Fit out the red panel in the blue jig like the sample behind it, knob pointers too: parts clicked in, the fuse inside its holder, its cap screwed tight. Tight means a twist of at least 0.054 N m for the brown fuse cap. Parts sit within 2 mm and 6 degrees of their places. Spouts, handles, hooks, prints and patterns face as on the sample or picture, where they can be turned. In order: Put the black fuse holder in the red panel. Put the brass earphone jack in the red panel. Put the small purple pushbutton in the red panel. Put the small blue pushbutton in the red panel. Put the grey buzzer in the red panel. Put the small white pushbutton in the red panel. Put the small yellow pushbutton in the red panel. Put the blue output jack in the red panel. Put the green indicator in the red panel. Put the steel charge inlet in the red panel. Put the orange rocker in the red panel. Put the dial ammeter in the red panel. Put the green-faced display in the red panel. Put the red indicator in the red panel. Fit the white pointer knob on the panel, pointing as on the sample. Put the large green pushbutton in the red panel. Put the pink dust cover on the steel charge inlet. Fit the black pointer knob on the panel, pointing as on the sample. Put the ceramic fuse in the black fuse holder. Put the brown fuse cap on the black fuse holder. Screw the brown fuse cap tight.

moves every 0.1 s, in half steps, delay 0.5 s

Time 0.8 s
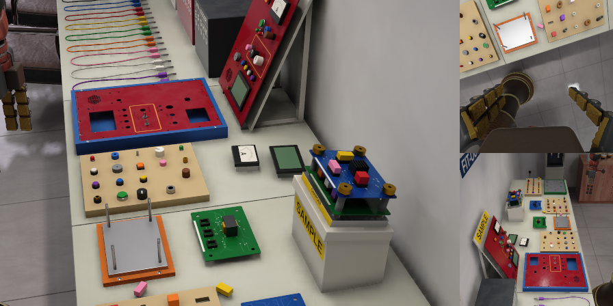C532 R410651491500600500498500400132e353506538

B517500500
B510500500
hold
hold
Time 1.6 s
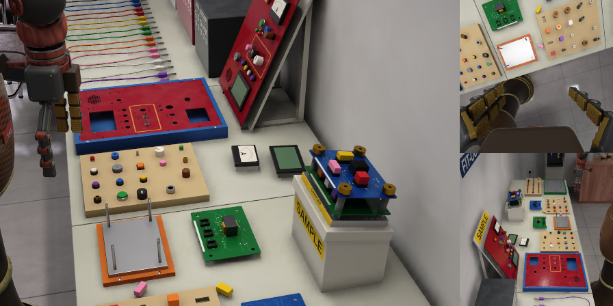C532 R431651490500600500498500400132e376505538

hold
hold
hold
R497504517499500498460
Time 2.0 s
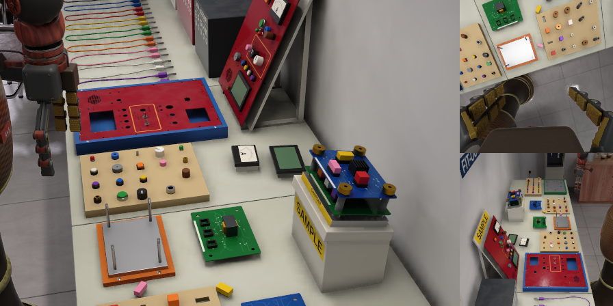C532 R431651490500600500498500400132e377506537

R498514533499498498460
R497526553499496498460
R496534570499496498500
R495540583500496500460
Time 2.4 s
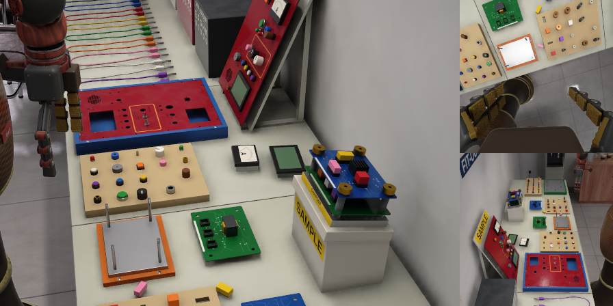C532 R431651490500600500498500400132e376506537

R496544587500494500460
R496546587502494499460
R495546585502494499460
R495538575502494499460
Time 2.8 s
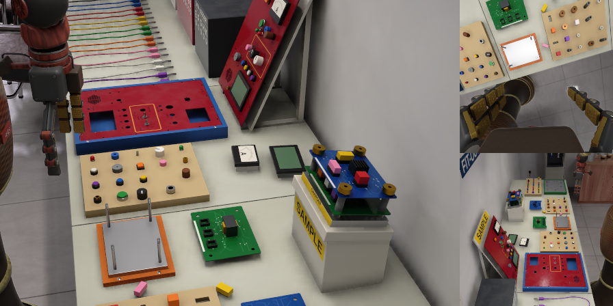C532 R431657501501600499500499400124e378506541

R495530564502496499460
R495522547502498499460
R497514531502498499460
R498504516502498499464
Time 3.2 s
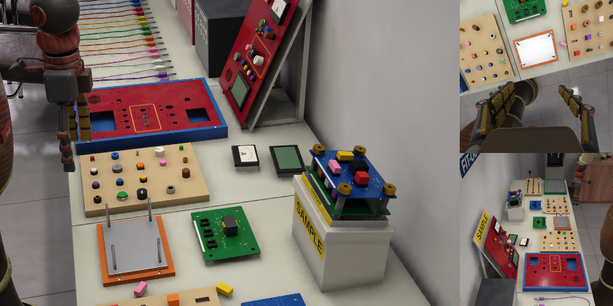C532 R431666517501600499503499400093e382508545

hold
R497498499500500500500
hold
hold
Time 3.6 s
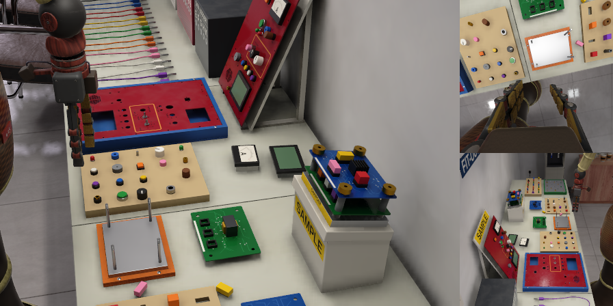C532 R430673530501600499506499400056e387510549

hold
hold
R497494502
hold
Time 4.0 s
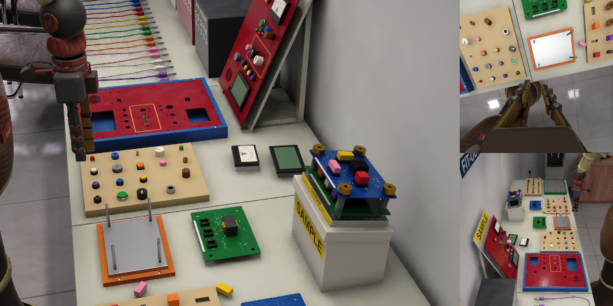C532 R430674531501600499507499400025e387511550

hold
R497496499
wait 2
R498508511
R498522523503498501500
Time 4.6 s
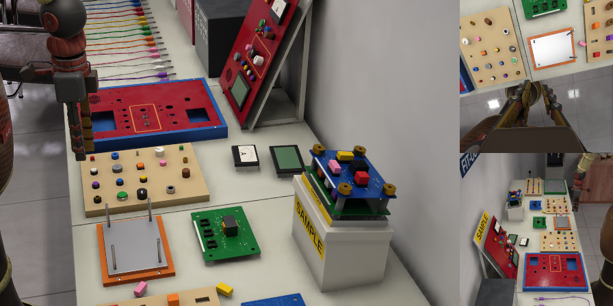C532 R430673531501600499507499400025e387511550

R499540537503496501500
R499554549500494500500
R498568554499492498500
R497576553499492498500
R498580547
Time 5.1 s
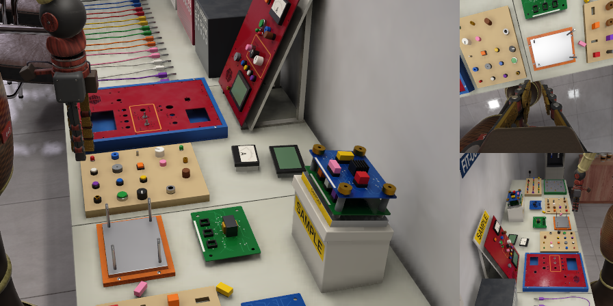C532 R430674531501600499507499400025e388511550

R498580540502496499500
R496574527502496499500
R496562515
R497544507
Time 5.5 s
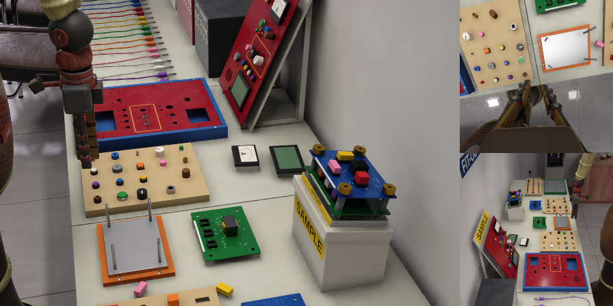C532 R430688542501600500512500401025e400522553

R498528504
R498512501
hold
hold
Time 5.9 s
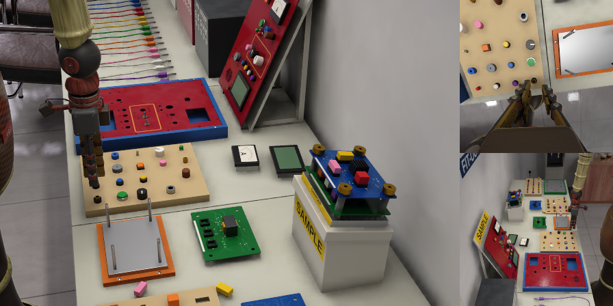C532 R430706550500600500514500401025e411536555

R498498501
hold
hold
R499514498
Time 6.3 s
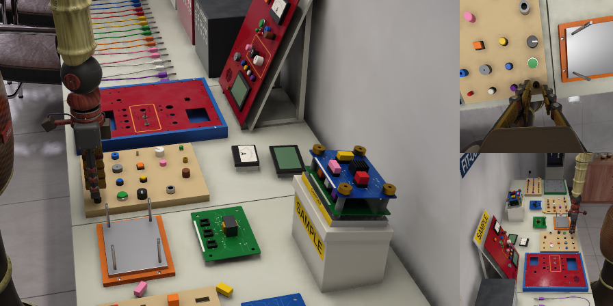C532 R430712551501600500514500401025e413540554

R497530499500498500475
R496528501
R498516501
hold
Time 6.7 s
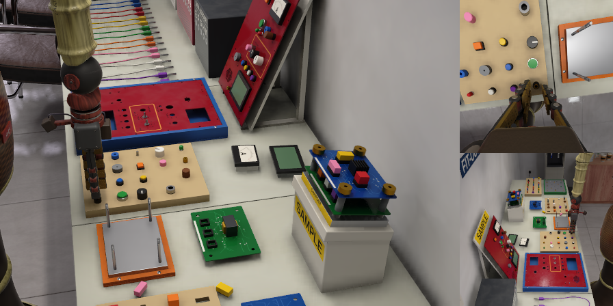C532 R430712551501600500514500401025e413540555

hold
hold
hold
hold
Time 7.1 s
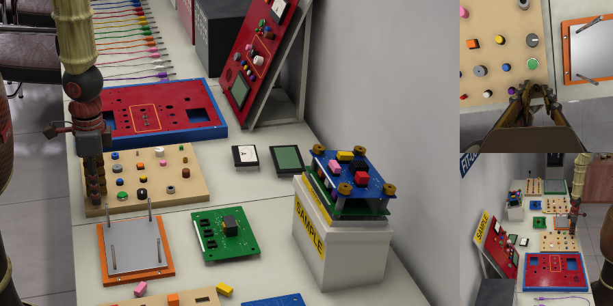C532 R430717551500600500515500401025e416545554

hold
R497480499
R499460503
R508446523
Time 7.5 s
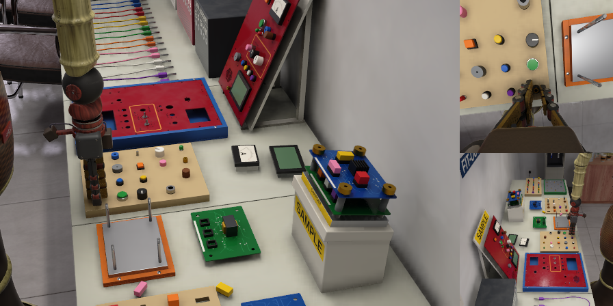C532 R430718551501600500515500401016e416545554

R520444547
R533460574
R541480593
R547490601
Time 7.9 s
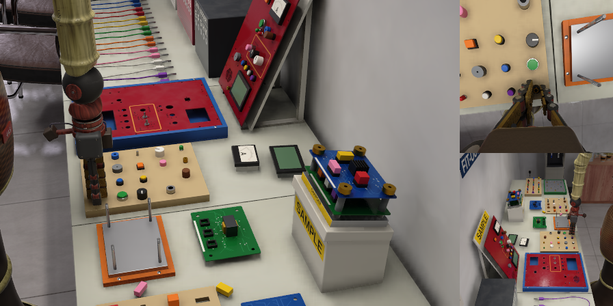C532 R430715551501600500515500401015e414542555

R545494602
R544496601
R544498601
R545498600
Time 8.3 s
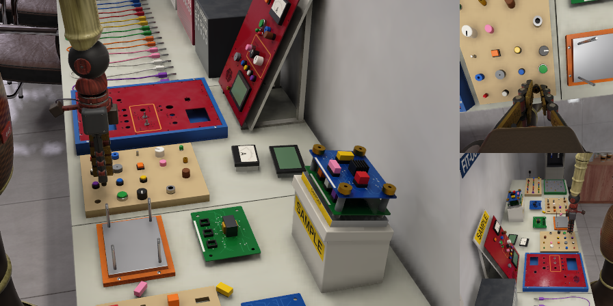C532 R436706563501600500515499401015e414535568

R545498600
R547498601502500499500
R545498600
R545498600
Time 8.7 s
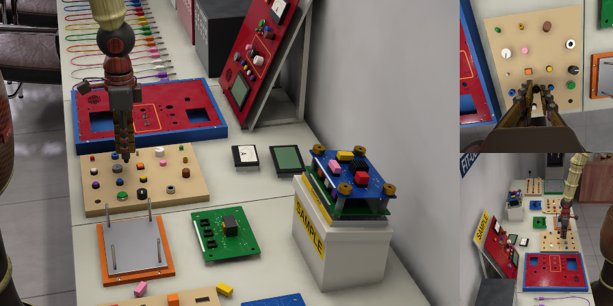C532 R445705583500600499515499401015e415536581

R544498598
R540500589
R533502574
R523504552
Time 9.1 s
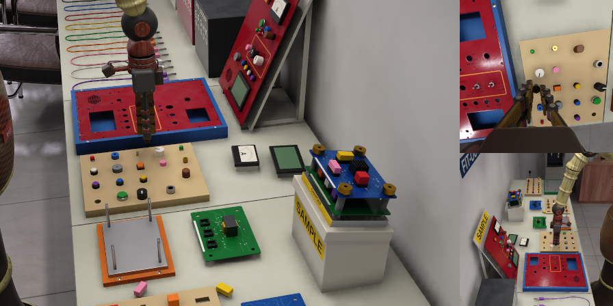C532 R456705608501600499515499401015e417540599

R513506530
R506504513
R501498502
hold
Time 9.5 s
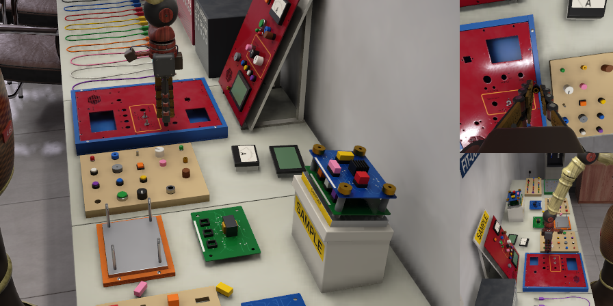C532 R466706628500600499515499401015e418545610

hold
hold
hold
hold
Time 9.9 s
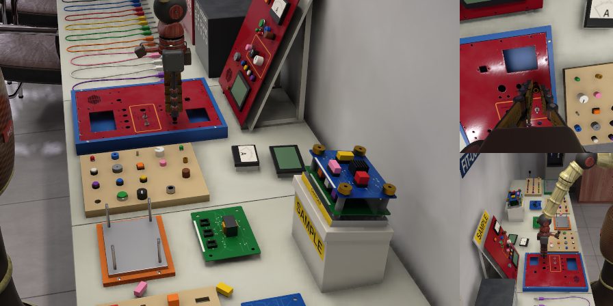C532 R469707635501600500515500401015e419548612

R499496496
hold
R498496497
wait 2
R496504501
